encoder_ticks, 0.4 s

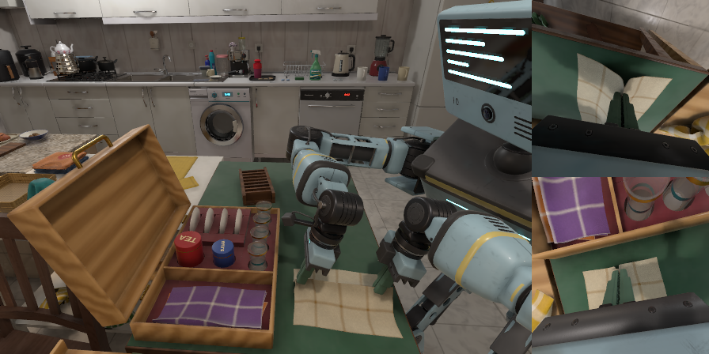R joints 134 35 -97 110 79 -92 -73, 538 -168 854, 27 -17 -95, -54 -84 0, 2. L joints 132 9 -91 117 -100 81 -103, 401 -61 851, 25 -18 -95, 55 84 -1, 2. Torso joints 287. Base. Camera 849 241 1386, -42 -78 -46, -88 48 -1
3575,2448,948,3300,2949,1003,1221,2,3554,2156,1008,3384,909,2972,871,2,287,0,0,2048

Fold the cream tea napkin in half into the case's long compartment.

3636,2442,978,3279,3016,962,1195,0,3613,2159,1063,3363,995,3002,844,0,287,0,0,2048
